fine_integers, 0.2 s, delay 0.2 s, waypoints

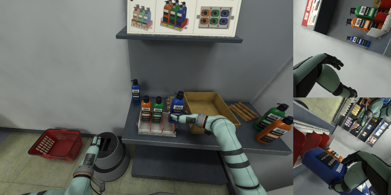R 464 -251 996, 96 7 -28, -7 100 -1, 50, tips 14 9 105, 17 72 105, 4 72 105. L 394 160 917, 74 15 -66, -66 36 -66, 65, tips 12 0 104, 18 -78 105, 3 -78 105. Base. Head -11 38. Camera 114 -17 1437, 73 -15 -67, -19 -98 1
46366,-25126,99634,-707,18515,424,5039,1437,920,10472,1737,7200,10538,382,7236,10520,39355,15952,91686,-13799,18792,-4418,6486,1224,-46,10443,1753,-7812,10531,299,-7773,10539,0,0,0,-1958,6603

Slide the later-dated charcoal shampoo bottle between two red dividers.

48071,-23082,98969,-418,18409,122,3601,1519,5115,8987,1665,4273,9942,347,5570,10135,39265,16010,91731,-13792,18789,-4428,6419,1236,-17,10441,1746,-7722,10526,303,-7778,10539,27,-20,4,-1954,6603
